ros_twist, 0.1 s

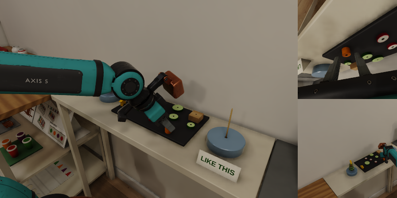R 396 -250 45, 46 -34 -82, 60 80 0, 38. Camera -76 -454 429, 76 43 -49, 48 -87 -3

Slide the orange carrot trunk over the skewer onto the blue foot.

twist: {linear: {x: 0.003, y: 0.002, z: -0.027}, angular: {x: 0.00, y: 0.00, z: 0.00}}
gripper: {position: 0.038}
